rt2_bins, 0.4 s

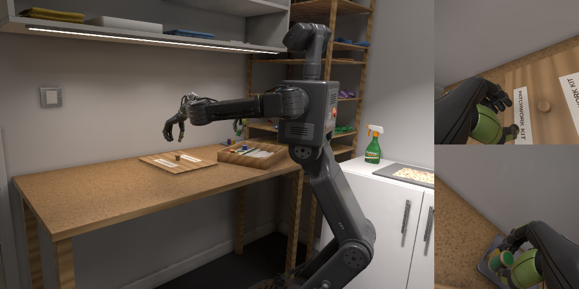R 537 -453 116, 18 -4 -98, 96 -21 19, 23, tips 15 28 124, 24 65 125, 6 66 125, -10 43 56, -22 42 51. L 640 57 136, 0 0 -100, -100 -8 0, 31, tips 15 -24 124, 21 -70 125, 4 -70 126, -13 -70 122, -27 -72 109. Base. Camera -270 1279 453, 47 -85 -22, -87 -49 3

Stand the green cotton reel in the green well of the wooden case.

0 100 173 129 127 128 138 233 128 128 128 128 128 128 128 128 128 128 128 128 128 128 128 128 128 128 128 128 128 172 128 128 128 128 128 128 128 128 128 128 128 128 128 128 128 128 128 128
